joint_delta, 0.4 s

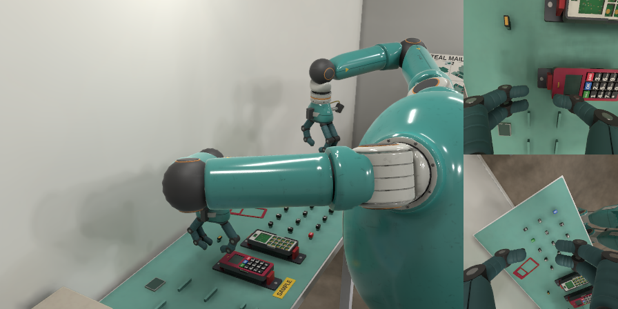R joints 74 91 -60 129 -82 85 85, 343 -300 987, 0 1 -100, -88 47 0, 40, tips 0 -29 129, 12 28 130, -12 28 130. L joints 86 51 -86 102 -94 74 -113, 438 134 855, -2 -1 -100, -100 3 2, 33, tips 0 26 129, 12 -24 131, -12 -25 130. Torso joints 481. Base. Camera -147 1015 1555, 48 -79 -39, -86 -51 -2

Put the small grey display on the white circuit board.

R500500500500500500500501t500500500i500500500m500500500 L467556514348538486270501t500500500i500500500m500500500
